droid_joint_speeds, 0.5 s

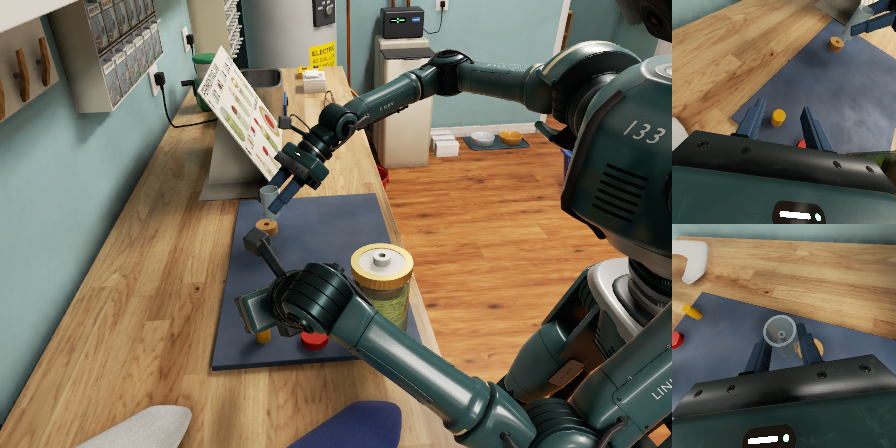R joints 81 60 -90 95 -101 29 6, 613 -244 99, 68 43 -60, 53 -85 0, 34. L joints 44 15 -24 85 -120 74 -31, 603 48 100, 40 -70 -60, -87 -49 0, 50. Torso joints 431. Base. Camera 510 609 578, -3 -85 -53, -100 5 -2

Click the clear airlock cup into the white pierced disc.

[0.11, -0.10, 0.11, 0.52, -0.41, 0.33, 0.59, 0.72, 0.00, 0.00, 0.00, 0.00, 0.00, 0.00, 0.00, 0.55, 0.001, 0.000, 0.000, 0.000]
